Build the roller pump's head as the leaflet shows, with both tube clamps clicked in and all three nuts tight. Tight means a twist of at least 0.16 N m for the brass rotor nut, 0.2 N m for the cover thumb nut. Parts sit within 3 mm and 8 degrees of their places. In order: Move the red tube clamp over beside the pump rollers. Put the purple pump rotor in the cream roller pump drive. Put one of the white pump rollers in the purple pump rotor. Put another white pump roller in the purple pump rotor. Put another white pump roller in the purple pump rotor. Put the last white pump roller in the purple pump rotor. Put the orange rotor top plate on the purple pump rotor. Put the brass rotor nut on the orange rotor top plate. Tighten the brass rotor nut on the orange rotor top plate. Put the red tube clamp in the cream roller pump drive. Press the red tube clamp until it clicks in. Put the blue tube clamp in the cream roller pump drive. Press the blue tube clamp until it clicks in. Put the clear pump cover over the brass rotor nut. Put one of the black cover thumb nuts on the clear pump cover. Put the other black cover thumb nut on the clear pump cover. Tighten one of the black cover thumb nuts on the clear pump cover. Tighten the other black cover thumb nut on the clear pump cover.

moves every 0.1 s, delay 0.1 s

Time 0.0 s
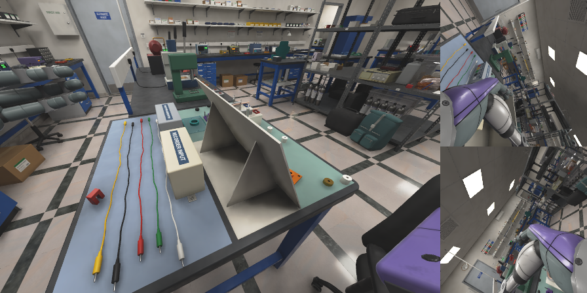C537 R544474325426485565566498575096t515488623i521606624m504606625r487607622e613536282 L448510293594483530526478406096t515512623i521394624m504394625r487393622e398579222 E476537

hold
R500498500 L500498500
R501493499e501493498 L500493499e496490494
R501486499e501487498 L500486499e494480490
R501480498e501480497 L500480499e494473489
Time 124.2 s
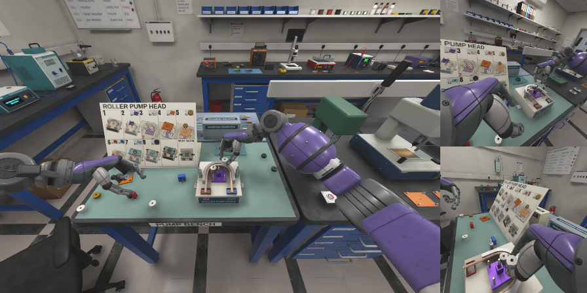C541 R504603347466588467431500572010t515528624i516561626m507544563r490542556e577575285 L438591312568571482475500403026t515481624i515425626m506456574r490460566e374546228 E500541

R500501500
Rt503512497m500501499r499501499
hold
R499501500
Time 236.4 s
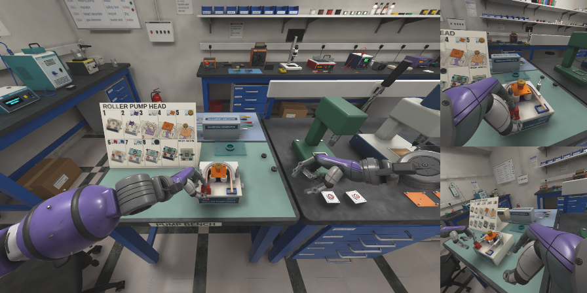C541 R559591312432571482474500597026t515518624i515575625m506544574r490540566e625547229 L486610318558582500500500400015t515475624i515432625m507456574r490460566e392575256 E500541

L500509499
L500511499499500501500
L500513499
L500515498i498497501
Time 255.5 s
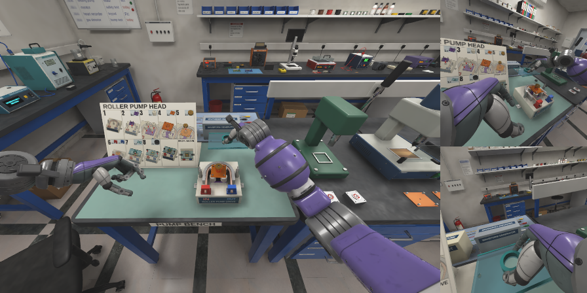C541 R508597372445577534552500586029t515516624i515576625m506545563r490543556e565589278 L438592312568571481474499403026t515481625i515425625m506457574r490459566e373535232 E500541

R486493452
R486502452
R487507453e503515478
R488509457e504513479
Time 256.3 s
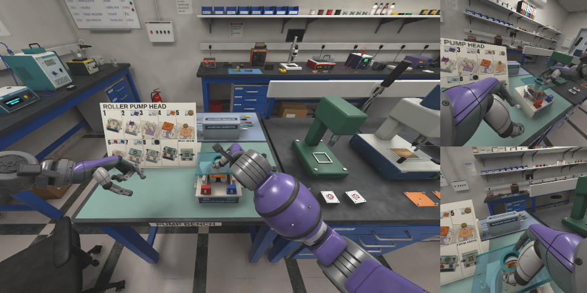C541 R500599341445576533550499586029t515516624i515576625m506545563r489543556e567599264 L438592312568571481474499403026t515481625i515425625m506457574r490459566e373535233 E500541

hold
hold
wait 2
R499499501
hold
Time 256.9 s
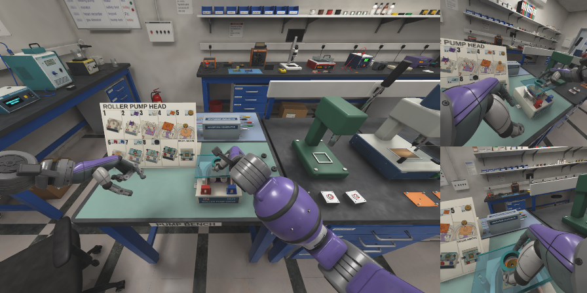C541 R499600340444577532550500587029t515516624i515576625m506545563r489543556e567600263 L438591312568571481474499403026t515481625i515425625m506457574r490459566e373535232 E500541

hold
hold
R500500500499500501500
R501500499498501501500
R501501499498502501500
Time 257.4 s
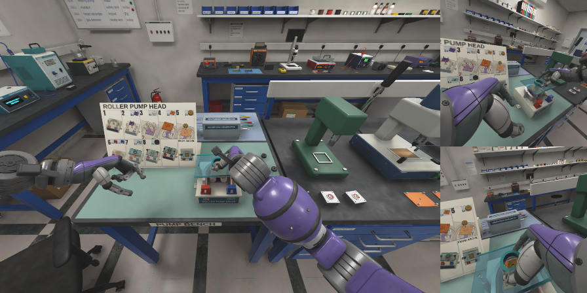C541 R499600340444576532550501586029t515516624i515576625m506545563r489543556e567600263 L438591312568571481474499403026t515481625i515425625m506457574r490459566e373535232 E500541

R501503499
R501505500
R501505500
R500505500
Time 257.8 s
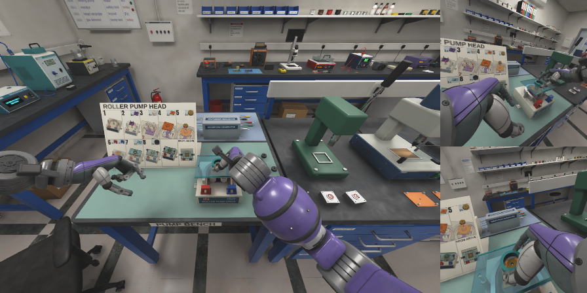C541 R500601340444576532552502586029t515516624i515576625m506545563r489543556e567600262 L438591312568571481474499403026t515481625i515425625m506457574r490459566e373535232 E500541

R500505500
R500506500
R500506500
R500505499
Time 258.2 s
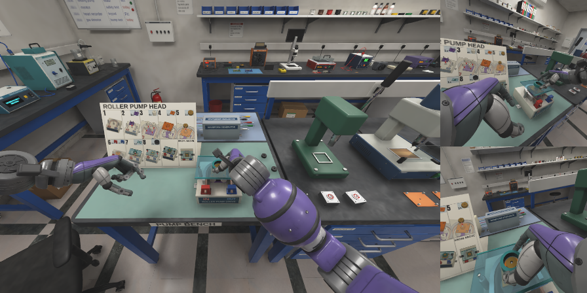C541 R500604340444577532552502586029t515516624i515576625m506545563r489543556e567601261 L438591312568571481474499403026t515481625i515425625m506457574r490459566e373535232 E500541

R500504500
R500505500
R500505500
R500504500
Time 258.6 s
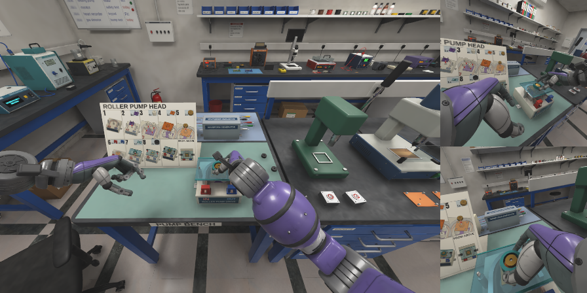C541 R500606340444576532552502586029t515516624i515576625m506545563r489543556e567601260 L438591312568571481474499403026t515481625i515425625m506457574r490459566e373535232 E500541

R500502500
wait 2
R500501500t501507499i501492499
Rt500501500i500499500
Rt500499500i500501500
Rt500499500i500502500
Rt500498500i500502500
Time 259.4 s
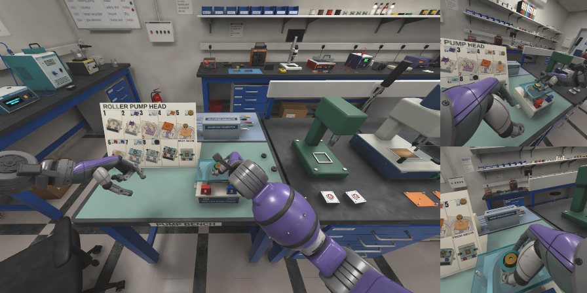C541 R500607340444576532552502586032t516515624i515578625m506545563r489543556e567601260 L438592312568571481474499403026t515481625i515425625m506457574r490459566e373535232 E500541

Rt500497500i500503500
Rt499495500i499505500
Rt499495500
Ri499505500
Rt499497500
R500497500
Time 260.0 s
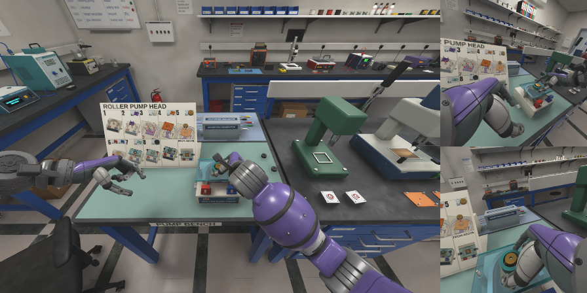C541 R500607340444576532552502586038t516510624i515582625m506545563r489543556e567601260 L438591312568571481474499403026t515481625i515425625m506457574r490459566e373535233 E500541

R500488500
R500478500t500501500e499494512
R500476500t500502500i501499500m500499504r500499504
R500481500i501498500m500498507r500499505
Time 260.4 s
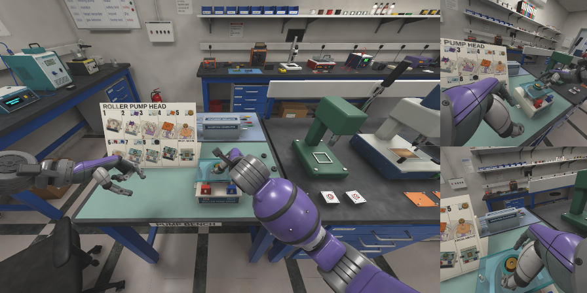C541 R500601340444576532552502586041t515509624i514584625m506545563r489543556e567600262 L438591312568571481474499403026t515481625i515425625m506457574r490459566e373535232 E500541

R500489500t500502500m500498508r501499505
Rm500500506r501499505
Rm500501504r500499505
Rm500501503r500499504
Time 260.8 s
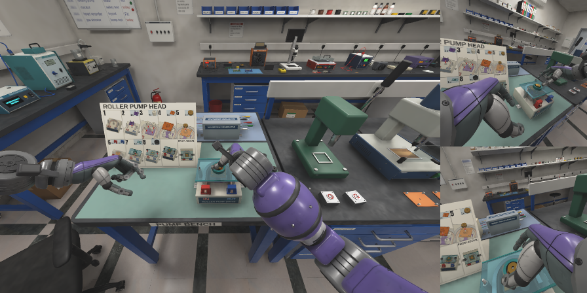C541 R500597340444577532552502586037t515511624i515583625m506543572r490541562e566599264 L438591312568571481474499403026t515481625i515425625m506457574r490459566e373534232 E500541

Ri500501500
Rt500496501i501506501m500500509
Rt500488501i504514501m499505528
Rt500481499i506516500m499531546
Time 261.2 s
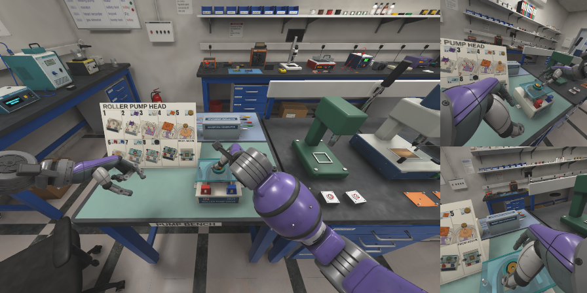C541 R500597340444576532552502586044t515507625i516589626m505543584r490541565e566599264 L438591312568571481474499403026t515481625i515425625m506457574r490459566e373534232 E500541

Rt500481498i507517498m500556542r500500501
Rm501551523
Rm501536505
Ri501501500m501516500
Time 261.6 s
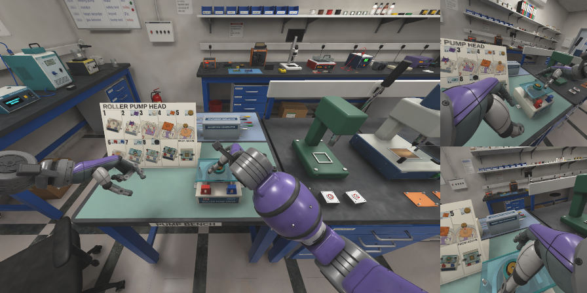C541 R500597340444576532552502586096t515488623i523606624m506599626r490540566e566599264 L438591312568571481474499403026t515481625i515425625m506457574r490459566e373534232 E500541

Rm500508500
hold
R503499503500499499500t500508501i500496501m500495499
R512496510499496496500t500514501i500490501m500489499
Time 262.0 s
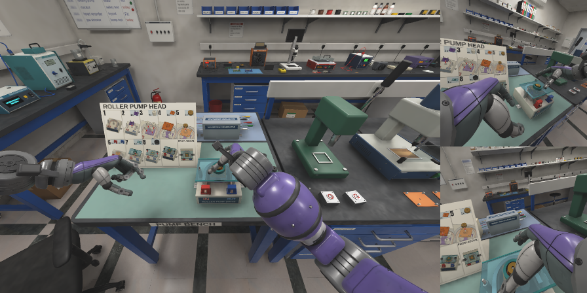C541 R500597340444577531551502586096t515489623i523605625m506605626r490541566e566599265 L438591312568571481474499403026t515481625i515425625m506457574r490459566e373534232 E500541

R523493519499492493500t500515501i500486501m500489500
R532491527499489491500t500512500i500488500m500487500
R538491531499487489500t500512500i500489500m500487500
R540494532499486487500t500514500i500489500m500488500
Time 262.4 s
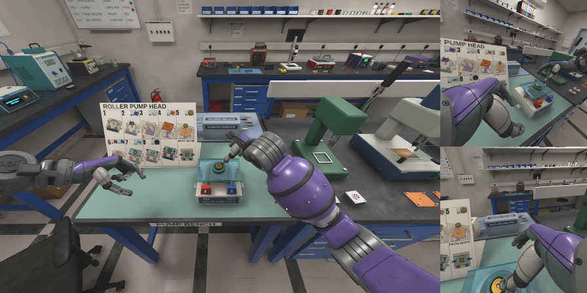C541 R512594350450584522538498592067t515507624i523589626m506589625r490541566e576591271 L438591312568571481474500403026t515481625i515425625m506457574r490459566e373534232 E500541

R539499531499486487500t500513500i500489500m500488500e526472514
R538504531499486487500t500505500i500489500m500489500
R536510530499486487500t500502500i500495500m500495500
R535517529499486487500t500502500i500496500m500496500
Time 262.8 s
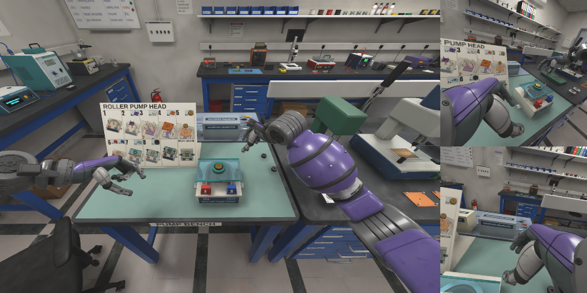C541 R527595361462591513521495598044t515517624i523577626m506577625r490541566e583583275 L438592312568571481474500403026t515481625i515425625m506457574r490459566e373535232 E500541

R534522527499486487500m500499500r500500499
R532527526499486487500t500499500r500499500
R530532525499486487500t500501500i500498500m500499500
R529536525499486487500t500506499i500496499m500497499r500500499
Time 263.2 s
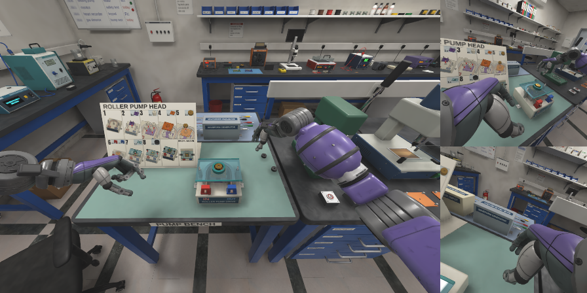C541 R541605372478597504499495600042t515518624i523575626m506575625r490540566e586576279 L438592312568571481474499403026t515481625i515425625m506457574r490459566e373535233 E500541

R528537523500486487500t500501500i500499500m500499500r500501500
R528536522500486487500i500501500
R523532518500489489500t500498500r500500501
R514527512500493493500
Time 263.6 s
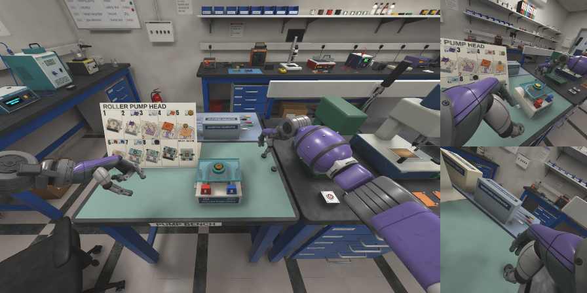C541 R554620381495600500479499598039t515520624i523573625m506574625r490541566e581572285 L438592312568571481474499403026t515481625i515425625m506457574r490459566e373535232 E500541

R507521506500496496500
R502511502
hold
hold
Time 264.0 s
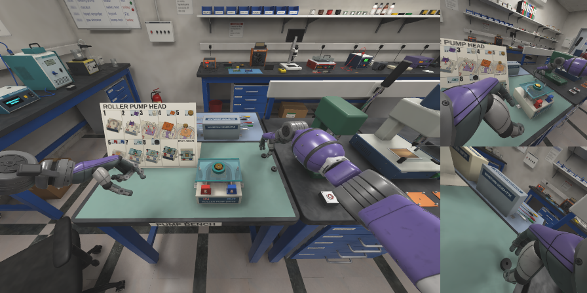C541 R557627384500600500473500596039t515520624i523574625m506574625r490540566e576571288 L438591312568571481474499403026t515481625i515425625m506457574r490459566e373535232 E500541

R500500500
R500503500
R500510500
R499515500t500504500i500495500m500496500
R499516500m500495500
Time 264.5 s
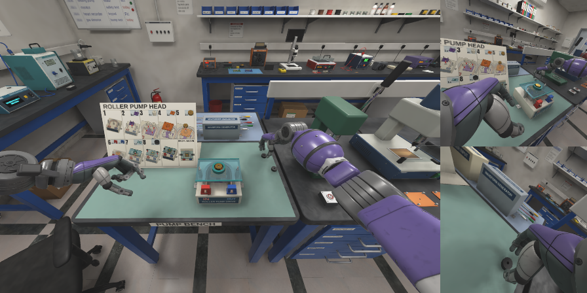C541 R557630384500600500473500596039t515520624i523574625m506574625r490540566e575572288 L438592312568571481474499403026t515481625i515425625m506457574r490459566e373535233 E500541

R500511501t500504500i500495500
R500506500t500504500i500495500m500495500
Ri500495500m500495500
Rt500503500i500495500m500495500
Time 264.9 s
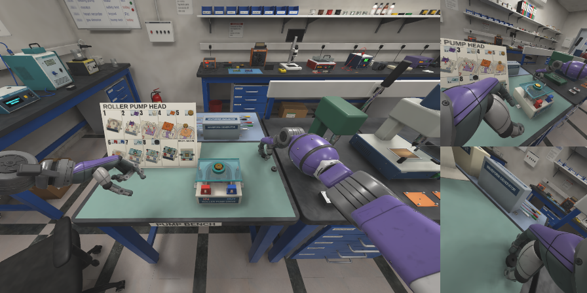C541 R556634384500600500474500596029t515524624i523568625m506569625r490540566e573573288 L438592312568571481474499403026t515481625i515425625m506457574r490459566e373535232 E500541

Rt500503500i500495500m500495500
Rt499503500i500495500m500495500
Rt499504500i500495500m500495500
Rt500499500i500494500m500501500
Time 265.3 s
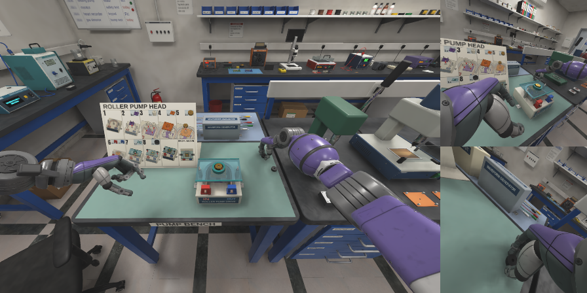C541 R556634384500600500474500596021t515527624i523562626m506563625r490540566e573573288 L438592312568571481474499403026t515481625i515425625m506457574r490459566e373535232 E500541

Rt500504499i500498499m500499499r500500499
Rt501509498i500498498m500497498r500500498
R499496500t501511497m500496498r500500497
R497484499t501508498i499498499m500497499r500500497
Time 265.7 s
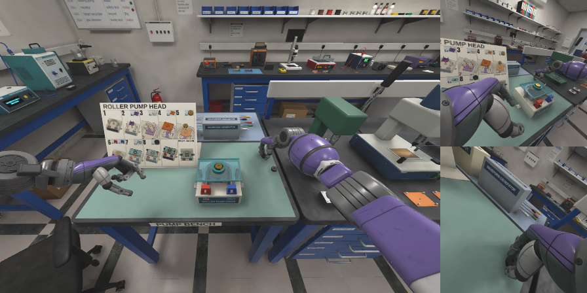C541 R556634384500600500474500596019t515527624i524561625m506562625r490540565e573573288 L438592312568571481474499403026t515481625i515425625m506457574r490459566e373535232 E500541

R491472495i499496499m500496498r500500497
R479466488r500500497
R468465481500499500500t501508499i499495499r500500497
R463465478499498500500t501510498m500495499r500500497e512498495
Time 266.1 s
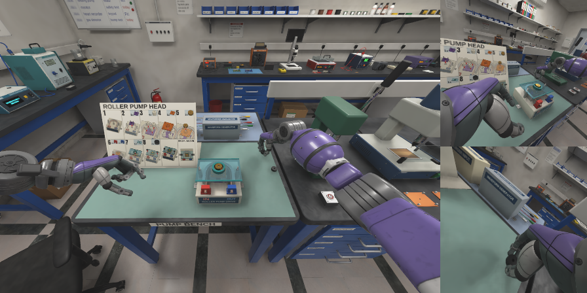C541 R552624381500600501474499596018t515528624i524561625m506562625r490540562e578573286 L438591312568571481474499403026t515481625i515425625m506457574r490459566e373535232 E500541

R461464478t501511498i499495499r500501497
R462464478499499500500t501511497r500501497
R460465478500498500500m499494498
R458468477r500501498
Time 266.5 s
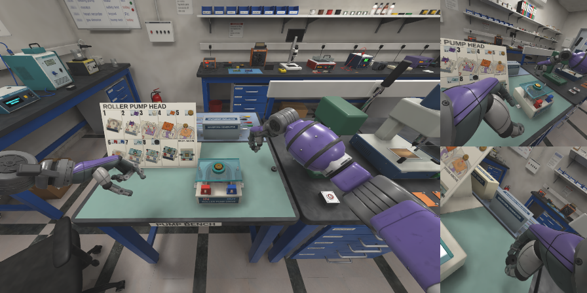C541 R537609372500600500472500596018t515528624i524561626m507562626r490541558e581572285 L438591312568571481474499403026t515481625i515425625m506457574r490459566e373535232 E500541

R456472476499498500500
R455478474
R453484473500498500500
R451492472500498500500
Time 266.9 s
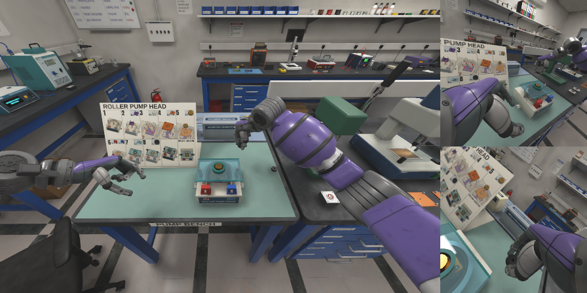C541 R516596361500600500470500595018t516528624i524561626m506562625r490542556e574572288 L438591312568571481474499403026t515481625i515425625m506457574r490459566e373535232 E500541

R450498472
R451504472499498501500e474506505
R450506472e472506504
R453507474500498500500e471506503
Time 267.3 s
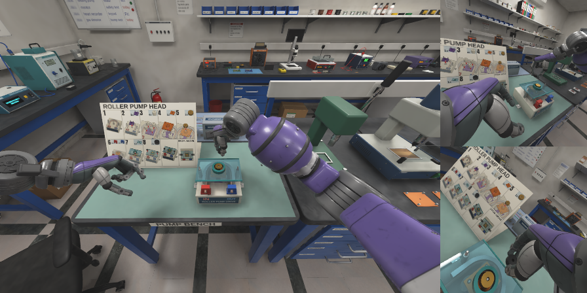C541 R498596351500600500467500595018t516529624i524561626m506562625r490542556e566574290 L438591312568571481474499403026t515481625i515425625m506457574r490459566e373535232 E500541

R459509477
R474512484
R485512491
R495508497
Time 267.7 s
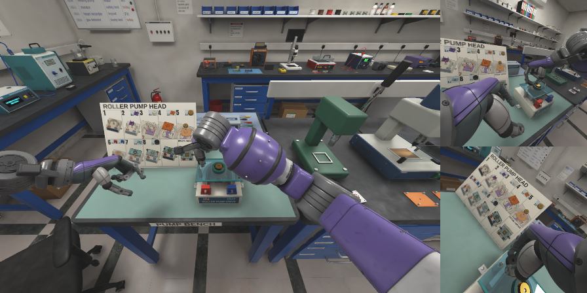C541 R482599341500600500466500594018t516529624i524561626m506562625r490542556e556577290 L438591312568571481474499403026t515481625i515425625m506457574r490459566e373534232 E500541

hold
hold
hold
hold
R500502501
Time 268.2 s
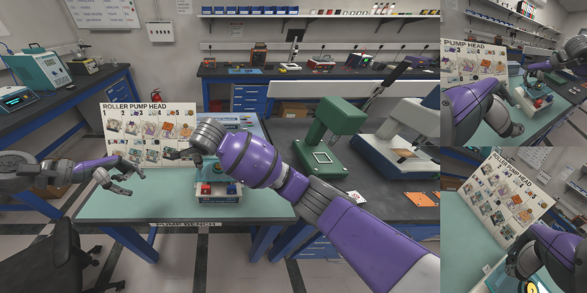C541 R480601341500600500466500594018t516529624i524561626m506562625r490542556e555578290 L438591312568571481474499403026t515481625i515425625m506457574r490459566e373534232 E500541

R500504501500500499500
R500506501
R500505500
R500505500
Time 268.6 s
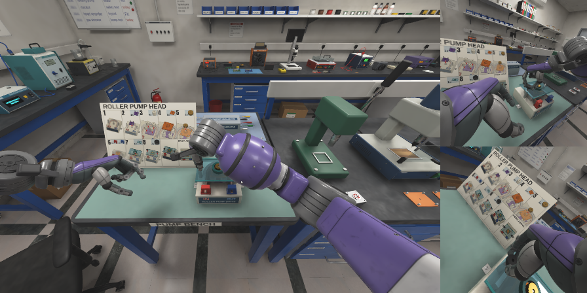C541 R480603341501600500466500594018t516529624i524561626m506562625r490542556e555578290 L438591312568571481474499403026t515481625i515425625m506457574r490459566e373534232 E500541

R500505500
R500506500
R500505500
hold
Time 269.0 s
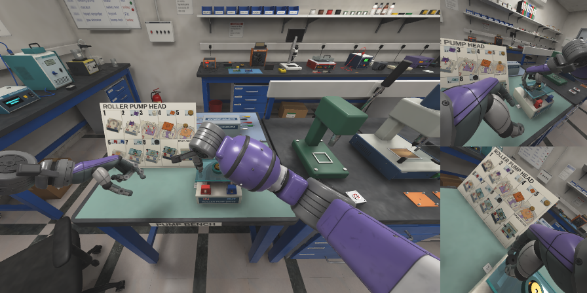C541 R480605341501600500466500594018t516529624i524561626m506562625r490542556e555579289 L438591312568571481474499403026t515481625i515425625m506457574r490459566e373534232 E500541

hold
Rt500508498m500495498r500501500
Rt500503499i500498499m500498499
Rt500499500i500501500m500501500r500499500
Rt500499500r500499500
Rt500498500i500502500m500502500
Rt500498500i500502500m500502500
Rt500496500i500505500m500505500
Rt500493500i500511500m500509500r500499505
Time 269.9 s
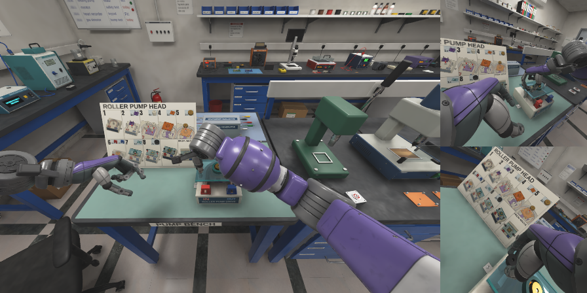C541 R480606341501600500466500594023t516526624i524564626m506565625r490542556e555579289 L438591312568571481474499403026t515481625i515425625m506457574r490459566e373534232 E500541

Rt499496500i500509500m500507500r500498506
Ri500505500r500498506
R500499500r500500505
R501490500r500500504
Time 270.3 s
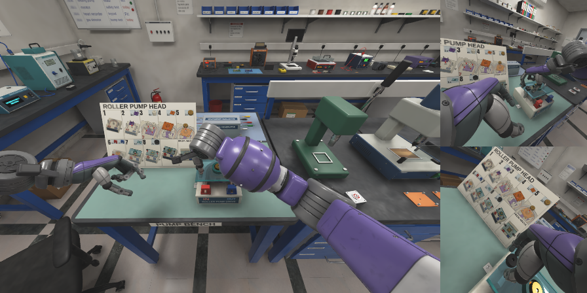C541 R480606341501600500466500594037t515521624i524573626m506572625r490540562e555579289 L438591312568571481474499403026t515481625i515425625m506457574r490459566e373534232 E500541

R504478501t500499500i500501500m500501500
R518475505m500502500
R535481509500501500500
R549488512
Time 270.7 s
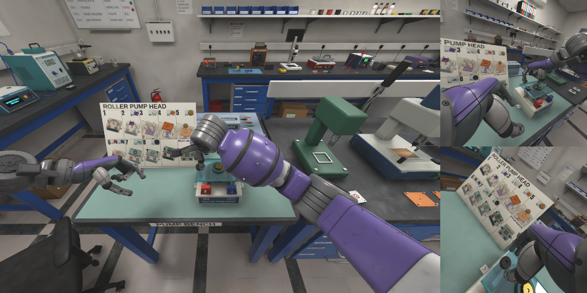C541 R483599342501600501466500594038t515521624i524573626m506573625r490540566e557577290 L438591312568571481474500403026t515481625i515425625m506457574r490459566e373534232 E500541

R553494513499501500500e540494493
R554499514499502500500e541494490
R554502514
R554506514500502500500
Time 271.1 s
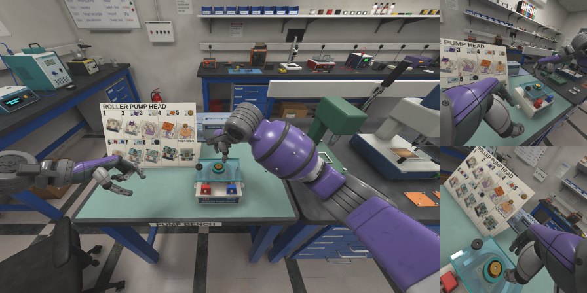C541 R504595347500600500468500595039t515520624i524574626m506574625r490540566e572575288 L438591312568571481474500403026t515481625i515425625m506457574r490459566e373534232 E500541

R553510513
R551516513500501500500
R551522513500502500500
R549526512
